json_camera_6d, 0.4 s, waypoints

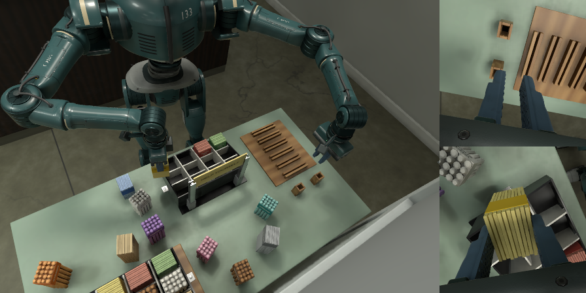R -192 48 865, -11 54 84, -21 -83 51, 41. L 332 35 901, -10 54 83, -51 -75 42, 18. Base. Camera 957, 10 -54 -83
{"right": {"position": [-0.192, 0.048, 0.865], "rotation": [-0.971, 0.120, -0.206, -0.211, -0.834, 0.510], "gripper": 0.041}, "left": {"position": [0.332, 0.035, 0.901], "rotation": [-0.854, 0.382, -0.354, -0.510, -0.749, 0.422], "gripper": 0.018}, "base": [0.000, 0.000, 0.000]}

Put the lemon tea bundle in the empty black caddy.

{"right": {"position": [-0.123, -0.018, 0.930], "rotation": [-0.872, 0.353, -0.340, -0.478, -0.766, 0.431], "gripper": 0.036}, "left": {"position": [0.332, 0.035, 0.901], "rotation": [-0.853, 0.381, -0.356, -0.510, -0.750, 0.421], "gripper": 0.018}, "base": [0.000, 0.000, 0.000]}
